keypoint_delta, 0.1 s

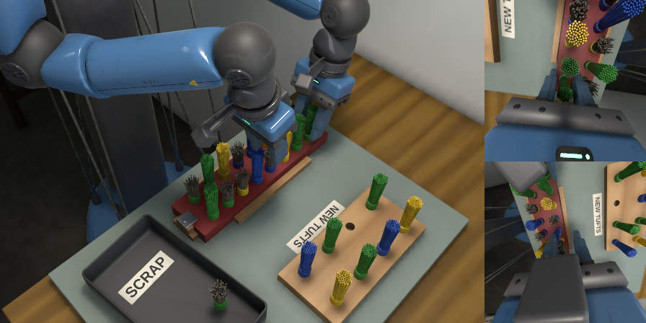R 41 594 500, 17 97 17, 70 0 -71, 33. L 120 668 614, -17 97 -18, -70 0 71, 33. Base. Camera 1549, 0 78 62, 100 0 0

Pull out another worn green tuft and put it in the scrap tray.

R500500500 L501500500500499500500499500 B500500500
